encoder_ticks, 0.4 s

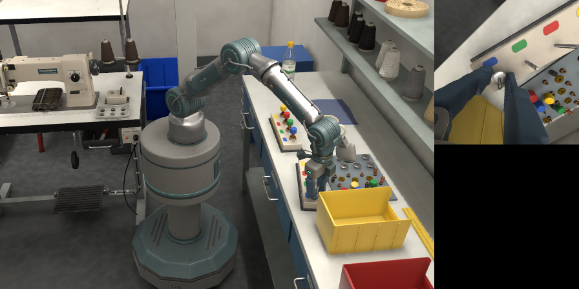R joints 39 41 77 8 62 -1, 556 -385 52, 8 10 -99, 67 73 13, 28. Torso joints 14. Camera 357 -1580 1025, -10 82 -56, 99 12 0
2492,2516,2919,2144,2756,2042,28,14

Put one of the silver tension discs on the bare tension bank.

2492,2518,2920,2145,2754,2041,43,14
